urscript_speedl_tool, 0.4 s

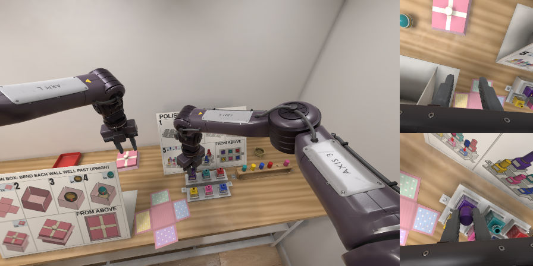R -34 599 410, 0 100 -1, 71 1 70, 20. L -282 483 434, 0 100 0, 95 0 31, 40. Base. Camera 697, 0 68 74, 100 0 0

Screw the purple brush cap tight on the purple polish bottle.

speedl(in_tool([0.000, 0.000, 0.001, -0.01, 0.01, 1.80]), a=5) # right
rq_move(255) # right
speedl(in_tool([0.000, 0.000, 0.000, 0.00, 0.00, 0.00]), a=5) # left
rq_move(162) # left
set_base([0.000, 0.000, 0.000])
